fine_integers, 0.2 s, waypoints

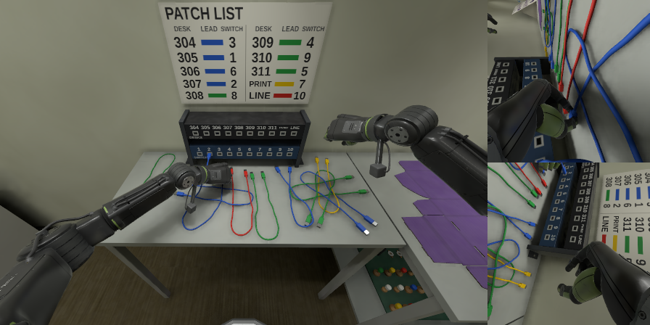R 592 -304 1010, 62 -33 -71, 47 88 0, 15, tips 15 25 125, 15 67 126, 6 43 74, -10 40 66, -22 39 60. L 616 84 813, 71 3 -70, -4 100 -1, 2, tips 15 -34 124, 16 -57 125, 7 -45 63, -10 -41 57, -22 -41 51. Base. Head 0 42. Camera 107 -1 1350, 75 0 -67, 0 -100 0
59160,-30370,101049,5688,23025,-2367,1482,1519,2544,12473,1529,6714,12559,593,4339,7440,-986,4006,6642,-2155,3882,5986,61591,8352,81320,-557,23522,122,200,1492,-3399,12388,1595,-5731,12488,662,-4468,6338,-1009,-4135,5662,-2155,-4144,5141,0,0,0,-3,7264

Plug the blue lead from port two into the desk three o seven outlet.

59177,-30361,101042,5687,23021,-2368,1489,1528,2551,12474,1546,6781,12551,583,4328,7495,-990,4015,6702,-2135,3881,5993,61198,8396,82394,-554,23532,124,0,1698,-5128,11805,1878,-4216,11876,659,-4472,6306,-999,-4328,5568,-2090,-4067,5200,11,-1,-3,-1,7264
